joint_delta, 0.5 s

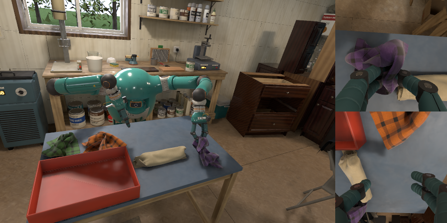R joints 121 82 -62 111 117 -85 -120, 480 -159 167, 5 34 -94, -100 -1 -5, 70, tips 0 -44 146, 12 42 147, -12 43 147. L joints 133 62 -88 79 -88 71 -44, 704 174 134, 43 -8 -90, -3 -100 7, 0, tips 0 9 146, 12 -4 148, -12 -5 147. Torso joints 323. Base. Camera 1330 -353 689, -79 40 -46, 40 91 11

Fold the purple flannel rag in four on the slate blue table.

R430549530517564596438501t500501500i500500500m500500500 L572615515669469514737500t500478488i500518491m500515493 T501 B500500500
